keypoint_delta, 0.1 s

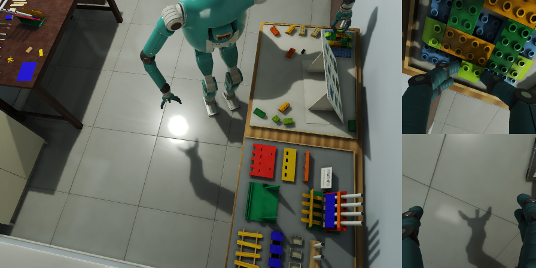R -430 1964 1132, -1 100 0, 95 1 30, 126, tips 0 -75 146, 12 74 147, -12 74 147. L 693 1484 1318, 7 100 -5, -99 7 -11, 30, tips 0 23 146, 12 -18 150, -12 -30 146. Base. Camera 2304, -9 91 41, 99 10 0

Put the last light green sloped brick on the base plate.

R500500500i500500500m500500500 L500503500515499502485501498t500487496i500519494m500500500 B500500500
